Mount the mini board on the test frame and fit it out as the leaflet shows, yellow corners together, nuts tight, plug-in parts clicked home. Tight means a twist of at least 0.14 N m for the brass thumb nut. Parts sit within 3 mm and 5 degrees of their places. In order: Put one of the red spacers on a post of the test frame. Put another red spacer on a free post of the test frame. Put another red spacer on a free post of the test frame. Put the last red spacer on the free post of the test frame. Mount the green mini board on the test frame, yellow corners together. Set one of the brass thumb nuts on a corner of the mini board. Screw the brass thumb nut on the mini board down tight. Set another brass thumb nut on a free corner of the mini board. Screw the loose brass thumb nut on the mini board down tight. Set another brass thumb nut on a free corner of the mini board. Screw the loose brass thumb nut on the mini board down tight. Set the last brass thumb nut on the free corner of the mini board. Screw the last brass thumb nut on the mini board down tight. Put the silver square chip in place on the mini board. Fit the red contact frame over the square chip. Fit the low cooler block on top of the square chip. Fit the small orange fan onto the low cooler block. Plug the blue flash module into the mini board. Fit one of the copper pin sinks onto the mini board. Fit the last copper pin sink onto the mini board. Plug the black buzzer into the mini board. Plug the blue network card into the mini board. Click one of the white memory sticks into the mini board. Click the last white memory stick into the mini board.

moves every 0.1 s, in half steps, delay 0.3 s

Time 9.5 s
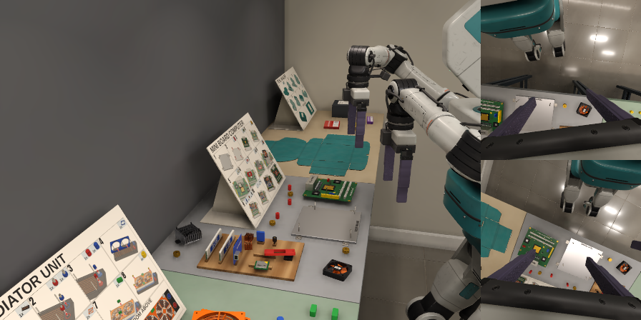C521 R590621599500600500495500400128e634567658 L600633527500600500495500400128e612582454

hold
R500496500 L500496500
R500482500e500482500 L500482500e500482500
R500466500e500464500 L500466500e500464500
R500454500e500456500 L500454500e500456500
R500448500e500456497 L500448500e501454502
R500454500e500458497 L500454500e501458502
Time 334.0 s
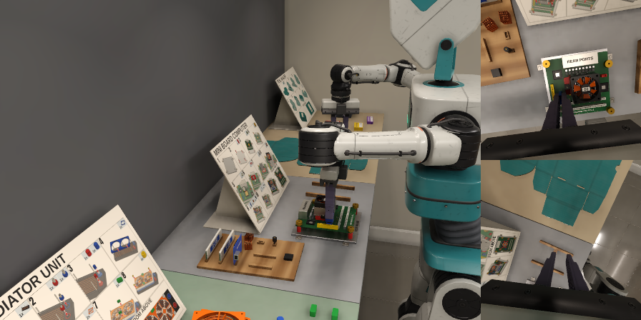C521 R587643645500600500600500491026e652585680 L563668556500600500531500595006e541585485

L499502498500500500510
L499502498500500500508
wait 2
L500500500
hold
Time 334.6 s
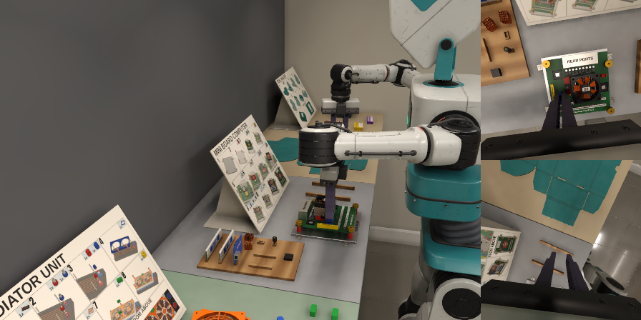C521 R587643645500600500600500491026e652584680 L563668556500600500531499595014e541585485

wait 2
L500476500
L497452500500498500524
L482440494500490500500
L461442489500478500500
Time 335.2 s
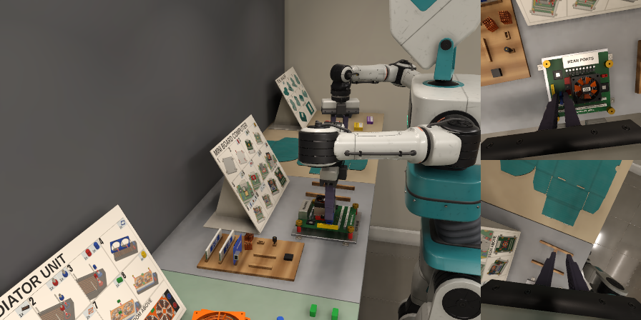C521 R586643645500600500600500491026e652584680 L563666556500600500531500595014e541584485

L436466481500450500500e505480464
L417492474500424500500e506490461
L410504472500414500500e505500466
L410506472500414500500e505504472
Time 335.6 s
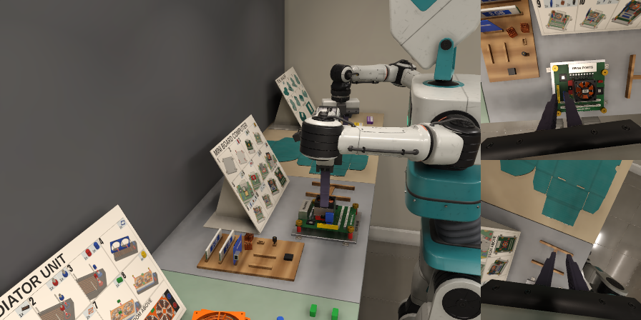C521 R587643645500600500600500491026e652584680 L555655553500600501511499599038e542578479

L411506471500414500500e504504478
L410504472498414501500e502502487
L410506472498414501500e500504494
L411506471500414500500e500506494
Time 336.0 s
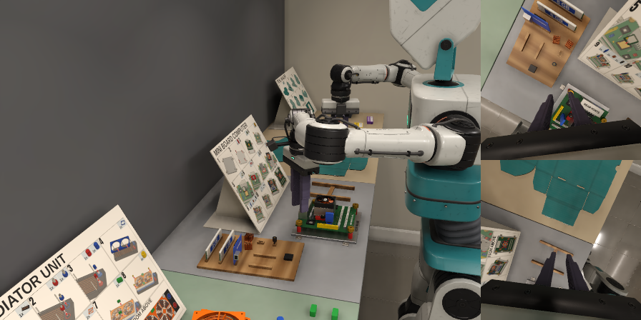C521 R587643645500600500600500491026e652585680 L535656547500600501447500585038e543579472

L413506472501416502500e500504497
L417506474500420503500
L428504478498430501500
L442504482498446501500
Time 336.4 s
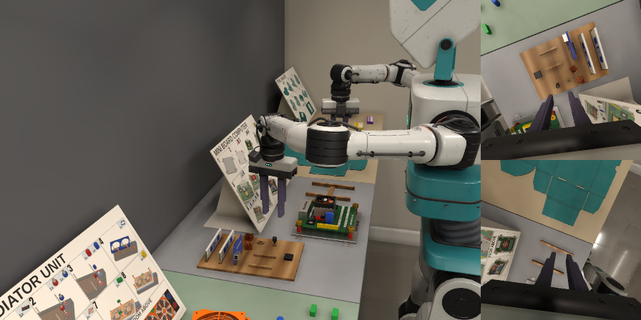C521 R587643645500600500600500491026e652584680 L515657540500600501406500534038e543580471

L461512489500470503500
L478518493501490502500
L489512496
L497504500
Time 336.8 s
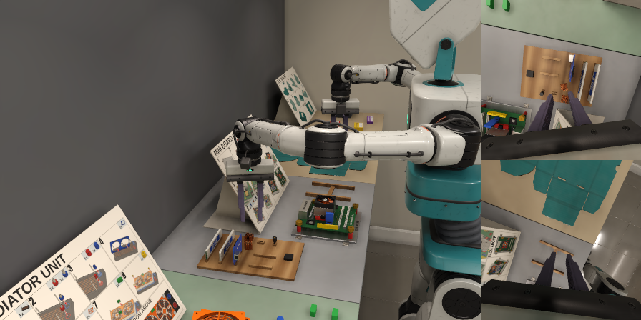C521 R587643645500600500600500491026e652584680 L502658536500600500400500494038e543582474

hold
hold
hold
hold
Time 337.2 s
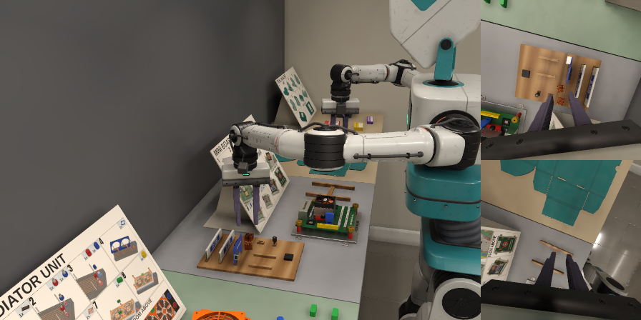C521 R587643645500600500600500491026e652584680 L501660536500600500400500493038e542583474

hold
L500514500
L499528498
L500536497
L502536499
L502536499e498508507
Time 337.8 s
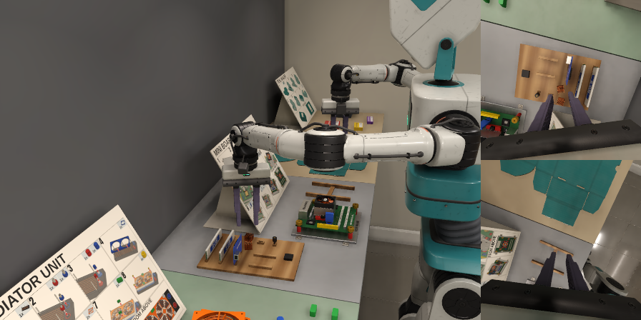C521 R587643645500600500600500491026e652584680 L500663536500600500400500493038e542584474

L499536498e497510508
L499534498
L500536500500500500500
L500532500
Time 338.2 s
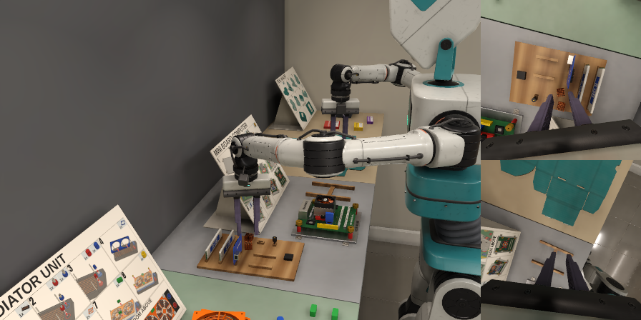C521 R587643645500600500600500491026e652585680 L501670535500600500400500493038e542587475

L500524500
L500512500
hold
L500500500
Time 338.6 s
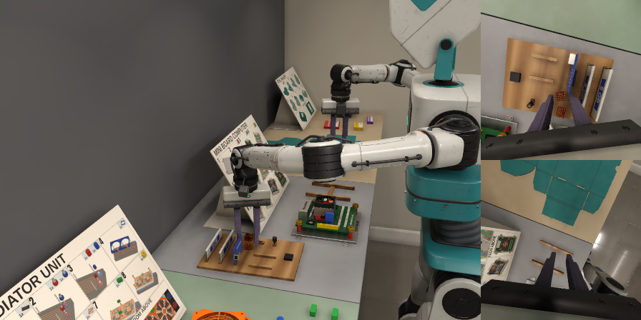C521 R587643645500600500600500491026e652584680 L500677535500600500400500493038e542591475

hold
L502500499500500500462
hold
L500500500500498500500
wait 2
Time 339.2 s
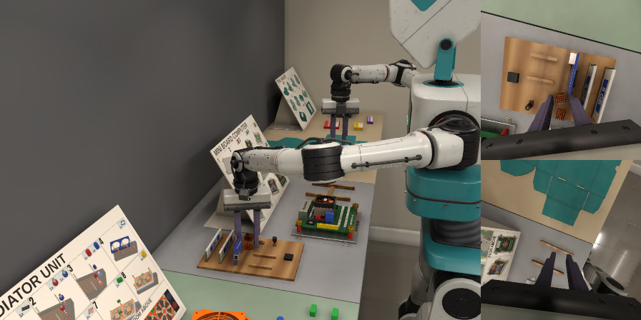C521 R587643645500600500600500491026e652584680 L501678535500600500400500493038e542591475

hold
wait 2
L500478500
L500452500
L500428500
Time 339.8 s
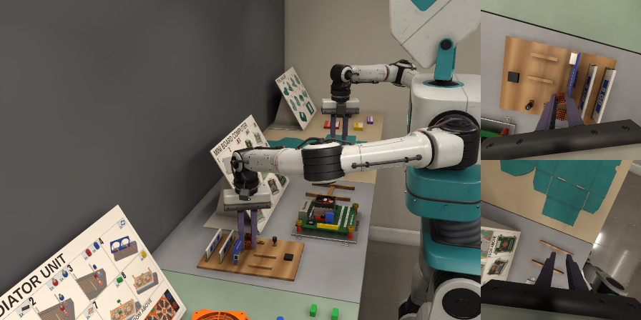C521 R587643645500600500600500491026e652584680 L501678535500600500400500493021e542591475

L505416503499502498500e503454495
L533428517499508498500
L563452530499514498500
L581474538500518500500
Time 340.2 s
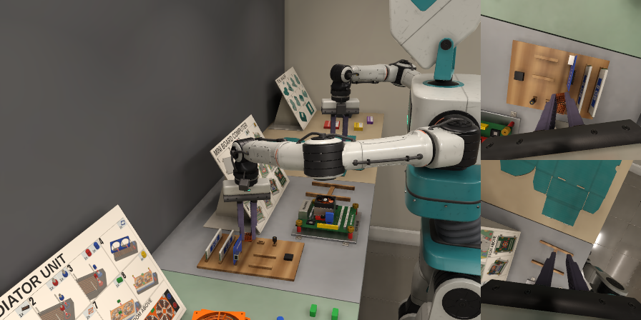C521 R587643645500600500600500491026e652584680 L501667535500600500400500493021e542584474

L590488543500522500500
L593496544500524497500
L592496545500524497500
L593496546500524497500e496488530
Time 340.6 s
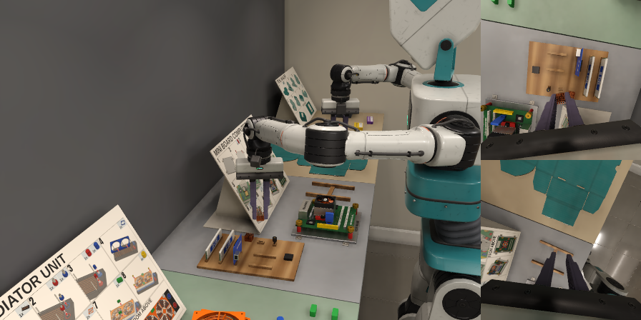C521 R587643645500600500600500491026e652585680 L515657542499600500400499504021e543580473

L592498545500522500500
L586508542500520500500
L575522538500516497500
L547542523
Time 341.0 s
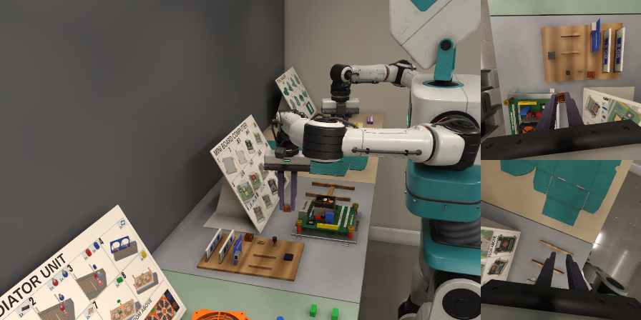C521 R586643645500600500600500491026e652584680 L536656552500600499403500523021e542578479

L519552510502502499500
L507546502
L502532499
L500516500
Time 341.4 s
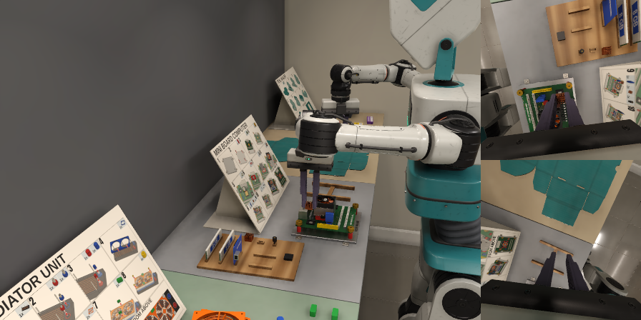C521 R587643645500600500600500491026e652584680 L549663559500600499405501532021e541582486

hold
hold
hold
hold
